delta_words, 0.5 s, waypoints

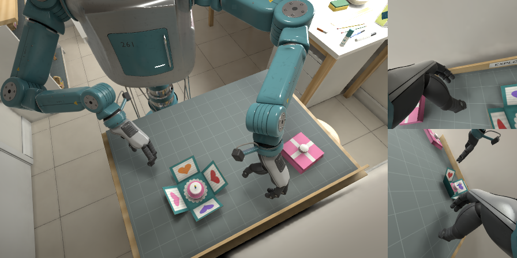R -192 625 275, -4 98 -21, 81 -9 -58, 64, tips 15 7 125, 21 86 125, 4 86 125. L 154 592 165, -29 96 -3, -77 -21 60, 64, tips 15 -7 124, 22 -86 126, 4 -86 126. Base. Camera 695, -4 86 51, 100 4 0

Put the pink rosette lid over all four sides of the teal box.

R left 5 up 3 near 10 tipaway 4 cw 21 tipright 4t500500500i500499500m500499500 L right 60 up 17 away 37 cw 7 tipright 4 close 1t500500500i500500500m500500500 B500500500
